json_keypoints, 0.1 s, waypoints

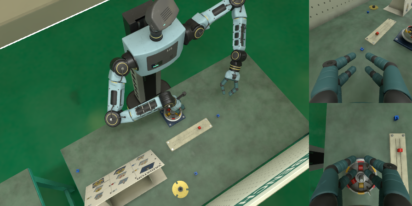R 340 -23 109, -1 42 -91, 100 1 -1, 17, tips 19 -17 131, 19 16 131, -19 17 131, -19 -17 131. L 429 265 130, 51 -55 -66, -74 -67 0, 20, tips 18 18 131, 19 -18 131, -19 -18 131, -19 19 131. Base. Camera 760 -418 1463, -35 19 -92, 52 85 -2
{"right": {"points": [340.8, -73.2, 217.9, 321.4, -22.8, 109.1, 358.0, -22.5, 108.9], "thumb": [18.6, -16.6, 131.2], "index": [18.6, 16.1, 131.2], "middle": [-18.6, 16.7, 131.0], "ring": [-18.6, -16.8, 131.0]}, "left": {"points": [367.9, 331.1, 209.3, 413.8, 251.2, 129.8, 443.6, 278.2, 130.0], "thumb": [18.4, 18.5, 131.1], "index": [18.6, -17.9, 130.9], "middle": [-18.6, -18.4, 130.9], "ring": [-18.6, 18.7, 131.0]}, "base": [0.0, 0.0, 0.000]}

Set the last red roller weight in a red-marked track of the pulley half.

{"right": {"points": [340.1, -80.9, 234.4, 321.7, -30.4, 125.6, 358.0, -30.3, 125.5], "thumb": [18.6, -16.8, 131.3], "index": [18.6, 16.3, 131.1], "middle": [-18.6, 16.5, 131.1], "ring": [-18.6, -16.2, 131.3]}, "left": {"points": [371.3, 282.8, 203.6, 426.2, 209.2, 123.8, 452.4, 239.4, 123.9], "index": [18.6, -17.0, 130.8], "middle": [-18.6, -17.6, 130.9], "ring": [-18.6, 18.8, 130.9]}, "base": [-0.1, 0.0, 0.000]}
